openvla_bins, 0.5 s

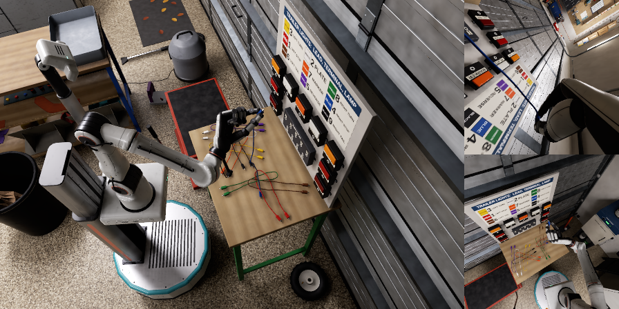R 92 -149 1248, 87 -46 -20, -32 -81 49, 0, tips 18 52 176, 24 79 178, 9 64 90, -14 60 79, -31 59 72. Base. Camera 1564, -5 -53 -85

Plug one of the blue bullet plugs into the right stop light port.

132 115 107 126 136 121 0 128 128 128 128 128 128 128 128 128 128 128 128 128 128 128 128 128 128
